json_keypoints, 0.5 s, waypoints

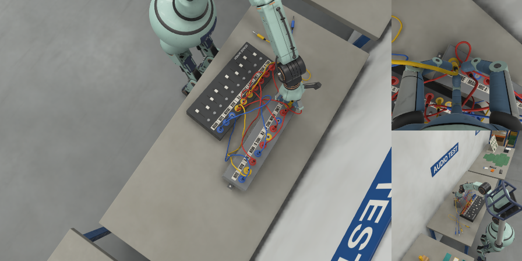R 570 -175 999, 35 3 -94, 2 -100 -2, 20, tips 0 -18 132, 15 9 133, -16 9 133. Base. Camera 433 -694 2143, -11 17 -98, 84 54 0
{"arm": {"points": [527.5, -177.8, 1111.8, 569.3, -154.9, 999.9, 569.9, -194.5, 999.0], "thumb": [0.0, -17.9, 132.5], "index": [15.1, 9.1, 132.9], "middle": [-15.6, 8.8, 132.7]}, "base": [0.0, 0.0, 0.000]}

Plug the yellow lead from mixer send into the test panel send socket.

{"arm": {"points": [527.4, -177.9, 1111.9, 569.3, -164.6, 999.8, 569.7, -184.6, 999.3], "thumb": [0.0, -8.7, 132.5], "index": [5.9, 3.2, 132.6], "middle": [-9.1, 5.2, 132.4]}, "base": [0.0, 0.1, 0.000]}
